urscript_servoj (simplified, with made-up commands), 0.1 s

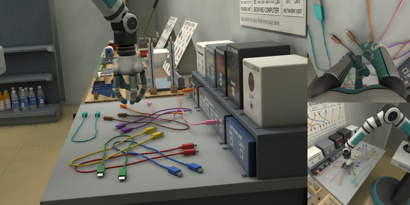R joints -41 50 89 1 41 80, 509 388 67, -1 0 -100, 77 -63 -1, 30, tips 0 28 100, 21 -7 147, 12 16 147, -12 17 147, -21 -7 146. Torso joints 710. Base. Camera 522 -1011 379, 4 97 -23, 100 -6 -7
servoj([-0.7086, 0.8642, 1.5516, 0.0115, 0.7242, 1.3876])
rq_move(206)
set_thumb([0.000, 0.028, 0.100])
set_index([0.021, -0.007, 0.147])
set_middle([0.012, 0.016, 0.147])
set_ring([-0.012, 0.017, 0.147])
set_little([-0.021, -0.007, 0.146])
set_torso([0.710])
set_base([0.000, 0.000, 0.0000])

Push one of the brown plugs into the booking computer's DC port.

servoj([-0.7419, 0.9024, 1.5684, 0.0069, 0.6656, 1.3998])
rq_move(207)
set_index([0.021, -0.007, 0.146])
set_middle([0.012, 0.017, 0.147])
set_base([0.000, 0.000, -0.0001])
